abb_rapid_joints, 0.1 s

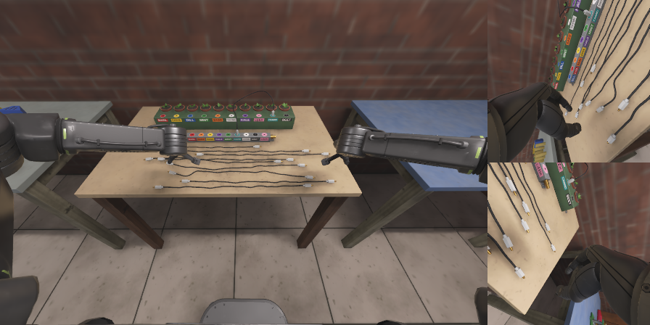R joints 106 56 -125 105 42 -68 55, 566 -360 965, 0 -53 -85, 100 1 0, 14, tips 13 21 104, 13 58 106, 5 37 63, -9 34 56, -18 33 50. L joints 106 42 -125 107 46 -76 67, 564 264 968, 0 53 -85, -100 0 0, 14, tips 13 -21 104, 13 -58 105, 5 -36 62, -9 -34 55, -18 -33 50. Torso joints 737. Base. Camera 130 -2 1407, 68 1 -73, 1 -100 0
T_ROB_R: MoveAbsJ [106.2,55.5,-125.1,104.9,42.1,-67.7,55.4], vmax, fine, tool0;
T_ROB_R: g_MoveTo 14.3;
T_ROB_R: Set_thumb [13.0,20.7,104.4];
T_ROB_R: Set_index [12.8,58.2,105.6];
T_ROB_R: Set_middle [5.2,36.9,62.5];
T_ROB_R: Set_ring [-8.5,34.0,55.6];
T_ROB_R: Set_little [-18.4,32.5,50.3];
T_ROB_L: MoveAbsJ [106.2,41.6,-124.9,106.6,46.4,-76.0,66.9], vmax, fine, tool0;
T_ROB_L: g_MoveTo 14.1;
T_ROB_L: Set_thumb [13.0,-20.5,104.4];
T_ROB_L: Set_index [12.8,-58.1,105.3];
T_ROB_L: Set_middle [5.4,-36.4,62.0];
T_ROB_L: Set_ring [-8.7,-34.3,55.3];
T_ROB_L: Set_little [-17.8,-33.0,49.8];
Set_torso [737.1];
Set_base [0.0,0.0,0.0];

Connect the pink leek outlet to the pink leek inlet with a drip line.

T_ROB_R: MoveAbsJ [105.9,55.0,-125.0,104.1,42.4,-67.5,55.3], vmax, fine, tool0;
T_ROB_R: Set_thumb [13.0,20.0,104.7];
T_ROB_R: Set_index [12.8,58.7,105.6];
T_ROB_R: Set_middle [5.2,36.9,62.7];
T_ROB_R: Set_ring [-8.5,34.1,55.4];
T_ROB_R: Set_little [-17.8,32.8,49.6];
T_ROB_L: MoveAbsJ [105.9,41.3,-124.9,105.7,46.6,-75.5,66.6], vmax, fine, tool0;
T_ROB_L: Set_thumb [13.1,-20.8,104.0];
T_ROB_L: Set_index [12.7,-58.7,105.2];
T_ROB_L: Set_middle [5.4,-37.0,61.3];
T_ROB_L: Set_ring [-8.8,-34.4,55.4];
T_ROB_L: Set_little [-18.0,-33.3,49.4];
Set_base [-26.0,-9.7,0.0];
